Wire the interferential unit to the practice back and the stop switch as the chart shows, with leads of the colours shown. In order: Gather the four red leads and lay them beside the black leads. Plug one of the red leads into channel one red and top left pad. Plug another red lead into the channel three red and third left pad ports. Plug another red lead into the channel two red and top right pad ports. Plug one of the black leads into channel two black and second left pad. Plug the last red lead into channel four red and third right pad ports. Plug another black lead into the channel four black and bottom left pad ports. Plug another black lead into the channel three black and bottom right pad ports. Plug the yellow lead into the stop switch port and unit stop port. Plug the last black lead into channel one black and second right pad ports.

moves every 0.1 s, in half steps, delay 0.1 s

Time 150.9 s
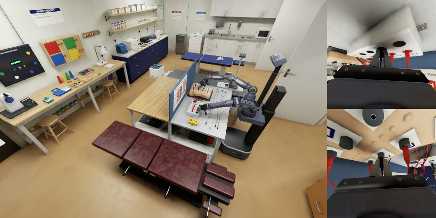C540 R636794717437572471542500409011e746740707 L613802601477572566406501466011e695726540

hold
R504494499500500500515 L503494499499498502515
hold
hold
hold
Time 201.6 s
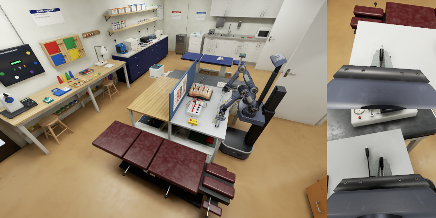C540 R753810725533573560587501450011e769697691 L662810532471573438409498541010e714697556

R465408499479512525500 L480406542530484503500
R463406499479512525500 L478406543530484503500
R463406499478512524500 L478406543530484503500
R461404498477512526500 L477402545532482504500
R461406498479512525500 L478404543533482502500
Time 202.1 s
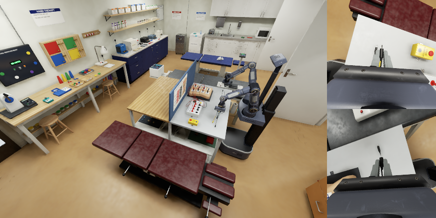C540 R742783724520589540579510440011e794686690 L656783544476587457404486524010e731687548

R461406498479512525500 L478404543531484501500
R458406499479512525500 L475406547530484503500
R452412499479510525500 L471412552530484505500
R441416500479510525500 L466416561532484504500
R434432502480512523500 L460430567530484503500
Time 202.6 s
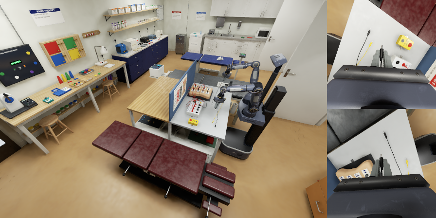C540 R730757724500598520569515429011e803684689 L649757557478596482402478503010e736686546

R425442504480512523500 L450440577530484503500
R418454506481510521500 L445454585530484503500
R418468506483510522500 L443468587530484503500
R414478506483510522500 L439480592532482504500
R414488506483510522500 L440490590532482506500
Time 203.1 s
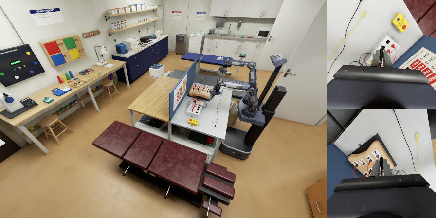C540 R708743725480598502558514420011e792688693 L635742579477597507404479481010e724690552

R412496506483510522500 L439496592532484506500
R415504504483510522500 L439504592532484506500
R411516503482510524500 L444520591532484504500
R413532504482510524500 L452538583532484504500
R437556501479510525500 L479562552530484505500
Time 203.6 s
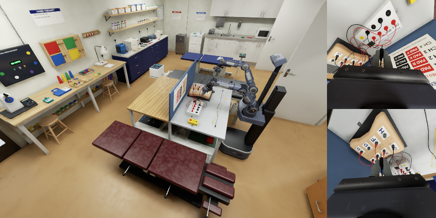C540 R683743727461591489548510413011e777697699 L618743605471591531409485460010e709700562

R464576495479512525500 L505584523532484506500
R494580492481512526500 L527590494532484506500
R510582488482510524500 L538592479530484503500
R516576490486508519500 L536590478527486502500
R516572490489506513500 L526590483520488502500
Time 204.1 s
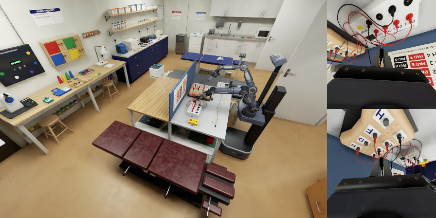C540 R674762726440577478537503407011e780702707 L619765611462577551417495444010e712699552

R515558492494504506500 L516580490
R515550492 L508576494
R515546492 L505572497
R514544494 L502568501
R514538494 L494552511
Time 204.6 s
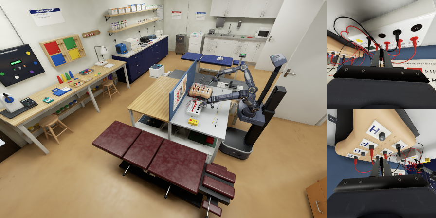C540 R678779724435572476534500406011e784705713 L622788609458572555420500440010e707706544

R512532495 L486532519
R509524497 L485514520
R507512498 L488504517
R505504497 L495498509502500501500
hold
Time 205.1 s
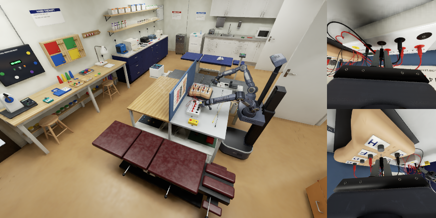C540 R680787723435572476534500406011e784707715 L619796613458572555420500440010e701712547

L503498499
hold
hold
hold
R500504500 L500502500
R500512500 L500506500
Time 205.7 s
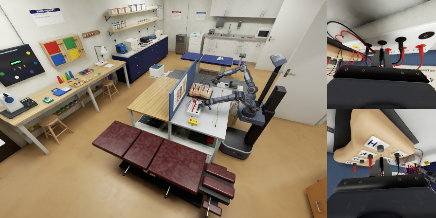C540 R680787723435572476534500406011e784707715 L619796614458572556420500440010e701712547

R501514498 L503508499
R503510499 L503508499
R503508499 L503510499
R503508499 L503510499
hold
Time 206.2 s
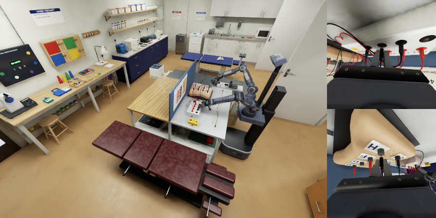C540 R680790723435572476534500406011e783709716 L619799614458572556420500440010e700714547

hold
R501504498
hold
R503504499 L503506499
R503512499 L503514499
R503522499 L503522499
R503526499 L503524497
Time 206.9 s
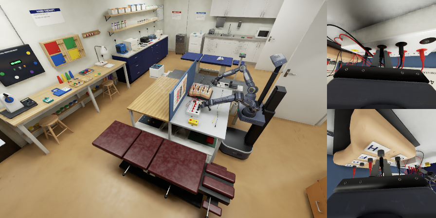C540 R680792723434572476534500406011e783710717 L619800614458571556420500440010e699715546

R505528497 L505528497
R503526497 L505528497
L505518497
R503512499 L503512499
R503504499 L503504499
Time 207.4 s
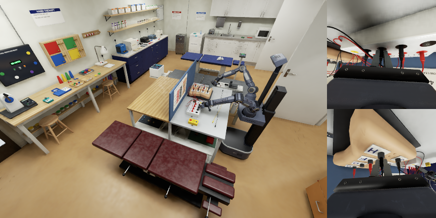C540 R680793723433570476534501406011e783711718 L619802614457570557420500440010e698717545

R503500499 L503500499
R501496498 L503496499
hold
L503494499
hold
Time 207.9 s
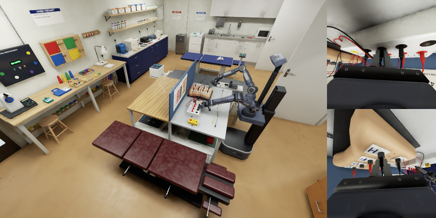C540 R680793723435572476534500406011e783710717 L619802614458572556420500440010e699716546

hold
R503496499499500502515 L503494499500500500515
hold
hold
hold
R502500501
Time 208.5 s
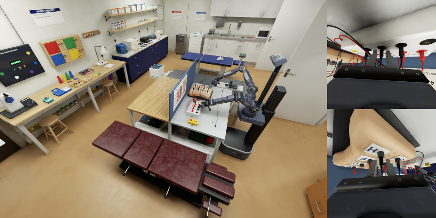C540 R680793723434572476534500406026e783710717 L619801614458572556420500440025e699715547

hold
R511488504 L507490490
R529470509 L518472476
R544456508503498497500 L529454463496502501500
R551456499507496492500 L534448458490508499500
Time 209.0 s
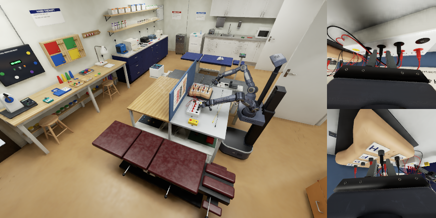C540 R684789724435572476534500406026e786708717 L621797610458572555420500440025e702713545

R548462488510496488500 L532452460480512498500
R540472479512494483500 L529460463472516497500
R535480475515492480500 L525462468469518499500
R536482472517490478500 L524464466467518498500
R539484468517490478500 L527468462465518497500
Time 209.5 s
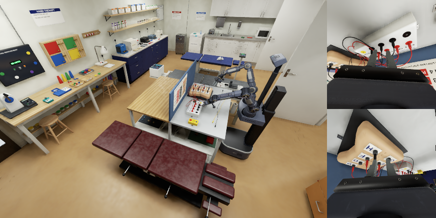C540 R695780720447583482540505409026e792697707 L629785600466584543413488452025e712700546

R542488467517490478500 L529472461467518498500
R547494465520490477500 L530480457467520498500
R549500463521490475500 L532490453467518498500
R551506458521488473500 L532500453467518498500
R551512458522488471500 L531506455470518497500
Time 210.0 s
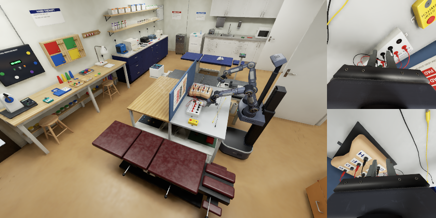C540 R707779710468595494551512415026e794689696 L637780588473594519406478474025e719694550

R550516461524488472500 L530510457470516497500
R550520461523488474500 L530514457469516499500
R552522462523488474500 L530518457469518499500
R552522462522488471500 L532520453467518498500
R549522463522488471500 L529520457467518498500
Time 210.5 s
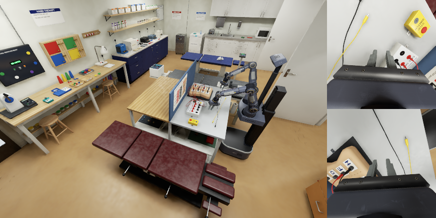C540 R721784699494599513564514424026e793686689 L644784576476597495403476497025e723691551

R549522463524488472500 L528522459467518498500
R549524463521488473500 L528524459469518499500
R547528465521488473500 L525526460469518499500
R541532469521490473500 L523528461467516498500
R535534475521490475500 L521534467467518498500
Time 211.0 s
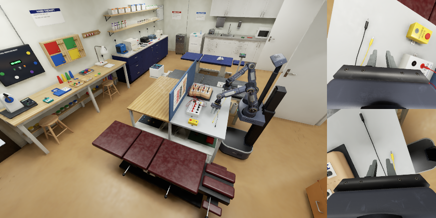C540 R734791689516592535575511435026e784686683 L651791564474592470404480521025e724690554

R529536482517490478500 L517538472467518498500
R525540487517490478500 L516540476467518498500
R517542493517490478500 L510542480467518498500
R512544495517490478500 L507544483467518498500
R511540497516492482500 L506538489471516499500
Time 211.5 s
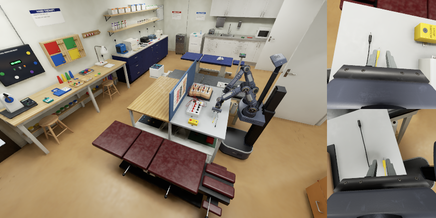C540 R740803686531579553583504444026e766692675 L655803557469579448410492542025e717694564

R509532497513494485500 L504530493477512499500
R507520498507496490500 L506518494485508500500
R504510499 L505508497
hold
R502498501500500500500 L502498501
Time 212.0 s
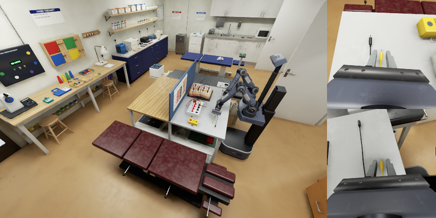C540 R741809685537571560585500448026e754699669 L655809555464571439414500550025e711699573

R502498501
hold
hold
R502524501 L501524503498500499500e481518507
R499546502 L501546503
R499544504 L501544503
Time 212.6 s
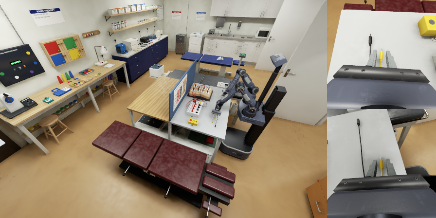C540 R741813685537571560585500448026e753701668 L655813555465571439414500550025e709701573

R502526501 L502526501
R504514499 L504512501
R502506501
L502500501
hold
R502500501500500500474 L502500501500502500474
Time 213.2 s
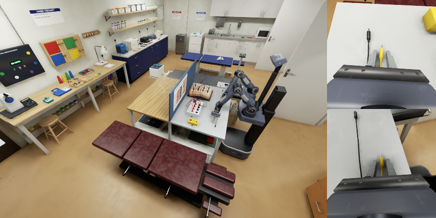C540 R741818685537571560585500448026e748706667 L655818556465571439414500550025e705705576

hold
hold
hold
hold
hold
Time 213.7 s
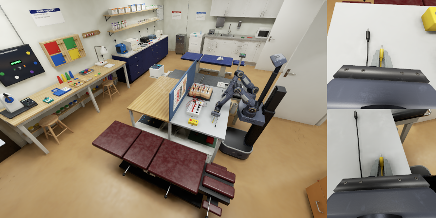C540 R741818685537571560585500448012e748706667 L655818556464570439414500551011e705705576

hold
hold
R495476494 L505474504
R487450488497500501500 L506450508504498499500
R476444482493504510500 L498446506516492501500
R466450481486508517500 L487458500527486500500
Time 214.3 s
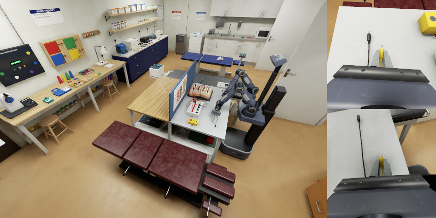C540 R739811684536572559585500448011e751702668 L655812557465572441413499550010e709702574

R460454481483508520500 L482464498532484498500
R457456482483508520500 L480464498534484498500
R459458483485508520500 L480462496534484500500
R461458483485508520500 L480462498534484500500
R459456483483508520500 L480462498534484498500
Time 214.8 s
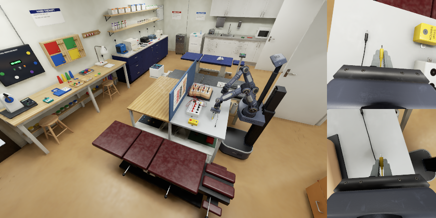C540 R727799678525586545580508440011e763694673 L650801556473588461407487534010e716695558

R459456483484508518500 L480464498534484498500
R457456482483510520500 L478464497534484498500
R455456482483510522500 L476464497534484498500
R454460479483508520500 L474468496534484498500
R449462475483508520500 L470470495534484500500
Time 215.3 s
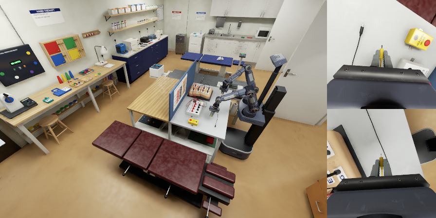C540 R715787673511595529573512432011e771690677 L643792555479597488403481513010e720694547

R440466472482510524500 L467474492534484500500
R431474467479510525500 L469480492532486500500
R424484461479510527500 L469484492530486499500
R419492457476512528500 L468486490530486499500
R418496455476512528500 L468488488529486501500
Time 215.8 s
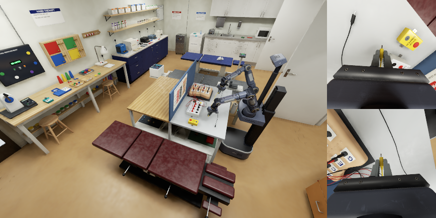C540 R695780664491599511562514423011e771690678 L633786553480597515402481493010e718698540

R420498456476512528500 L468492490527488500500
R418498455476512528500 L466494489530486499500
R417498457478512529500 L466498489530486499500
R418498455478512529500 L464498488532486500500
R418498455476512530500 L464496488532484500500
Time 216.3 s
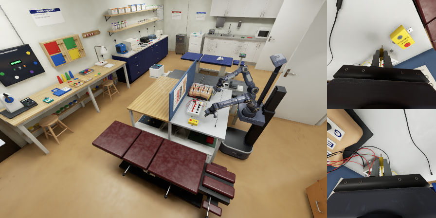C540 R672780652466594492550511414011e763695678 L623785550478590539404487476010e712707533

R419496457476512530500 L466498489530486499500
R419496457476512528500 L468498490527488500500
R417500459476512528500 L466502489527486500500
R419506464478510529500 L466506493525486500500
R429520478485508520500 L463518497519492500500
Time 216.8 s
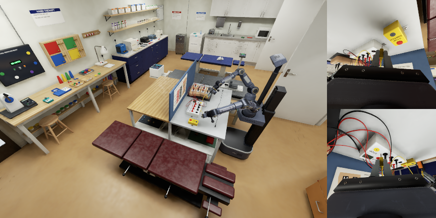C540 R648780640441578478537503407011e753703675 L613786547472576558408497461010e705720526

R442536490492506512500 L456532499511496499500
R455548502496502505500 L458546506504498501500
R465554512 L467552512
R475546513 L475544513
R484534510 L482532511
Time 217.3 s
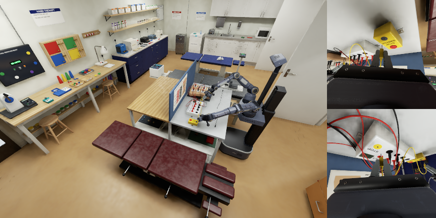C540 R633792639435572476534500406011e742716674 L602797548471572563409500458010e695738527

R494518506 L492516506
L501504503
hold
hold
hold
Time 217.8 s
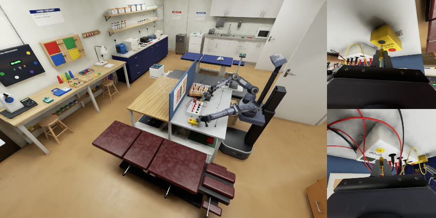C540 R632795640435572476534500406011e739720674 L600801549471572563409500458010e693744530

hold
hold
R503498503 L503496503
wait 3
R502504501 L506504502
R502510501 L506510502
R502512501 L506512502
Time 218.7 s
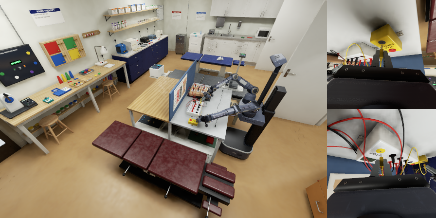C540 R632796640435572476534500406011e739721675 L600801549470572563409500458010e693744530

R504510501 L504510501
R504510501 L504508499
R502510501 L504508499
hold
R504504501
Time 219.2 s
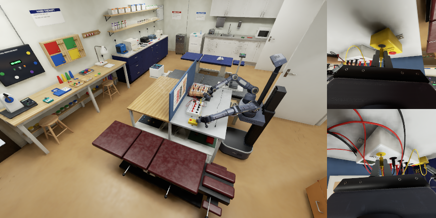C540 R631799640435572476534500406011e738722675 L600804549470572563409499458010e693745529

hold
hold
R504512501 L504512501
R504522501 L506522502
R506528502 L508530502
R506528502 L510532503499500497500
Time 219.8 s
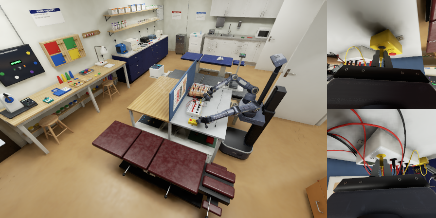C540 R631800640434571476534500406011e737723675 L600805549469571563410499457010e693746529

L508532502
L508522502
R504510501 L506514502
R504502501 L506504502
R504498501 L504498501
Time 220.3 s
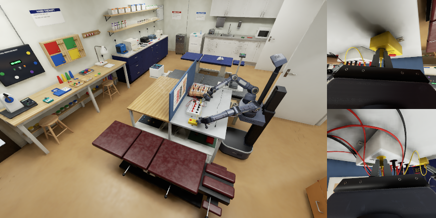C540 R631801640434571476534500406011e737724675 L600807549469571564410499457010e693747528

R504494501 L504494501
hold
R504494501 L504494501
hold
hold
R504494501500500500515 L504494501500500500515
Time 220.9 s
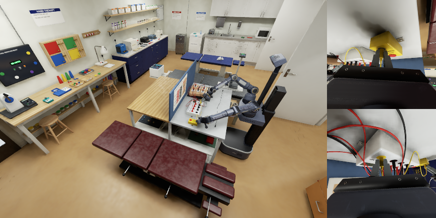C540 R631801640435572476534500406011e737723675 L600807549471572563409500458010e692746529

hold
hold
hold
hold
hold
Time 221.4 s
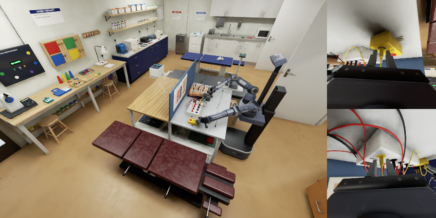C540 R632800640435572476534500406026e738723675 L600806549471572563409500458025e692746529

R510492503 L506492494
R523478507 L512478481
R542460520503498499500 L524458472497502501500
R561448534506496495500 L534444467492504499500
R571446546509494490500 L539438470481508500500
